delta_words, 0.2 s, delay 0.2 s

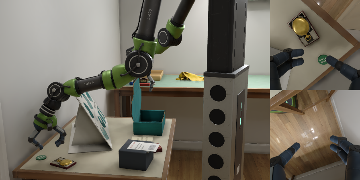R 47 453 1987, 0 100 0, -86 0 51, 74, tips 0 -46 145, 12 45 147, -12 45 147. L -360 521 1245, 6 100 4, -92 7 -38, 47, tips 0 33 129, 12 -32 130, -12 -32 130. Base. Camera 583, -1 23 97, 100 2 0

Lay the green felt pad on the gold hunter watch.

R right 0 open 1t500500500i500500500m500500500 L left 50 down 16 away 33 tipnear 2 cw 22 tipleft 3 open 1t500500500i500500500m500500500
